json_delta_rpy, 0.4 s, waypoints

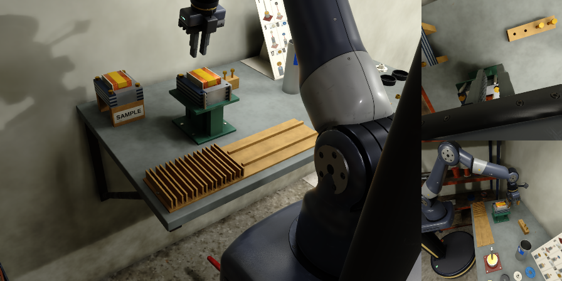R 671 -121 173, 21 -1 -98, 0 -100 1, 20. Base. Camera -153 405 566, 67 -47 -58, -56 -83 1

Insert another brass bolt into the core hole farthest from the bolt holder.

{"arm": {"position": {"x": 38.4, "y": -86.6, "z": -28.6}, "rotation": {"roll": 0.3, "pitch": -0.7, "yaw": 0.0}}, "base": {"forward": 0.0, "left": 0.1, "turn_left": 0.0}}
